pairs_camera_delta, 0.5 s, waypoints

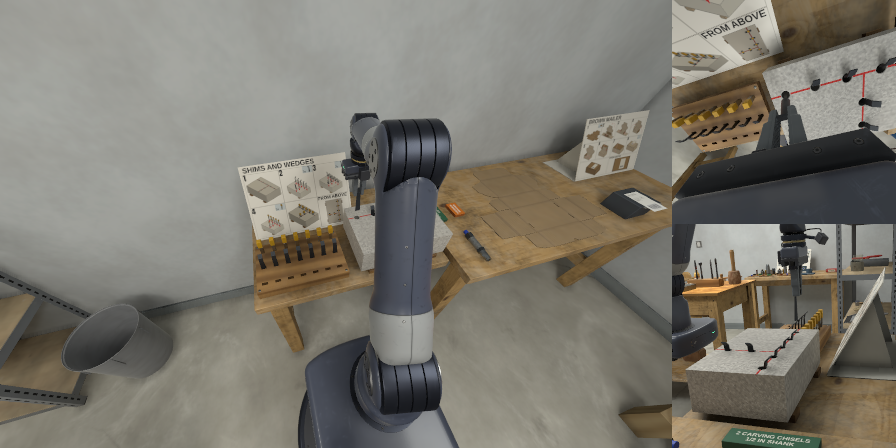R 77 -113 775, -1 67 74, 96 -20 19, 14. Base. Camera 699, 0 -68 -74

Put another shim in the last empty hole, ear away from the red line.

position x=-1 y=+41 z=+45 rotation rx=-0.2 ry=+0.4 rz=+0.3 grip=-14 | base forward=+0 left=+0 turn_left=+0.0
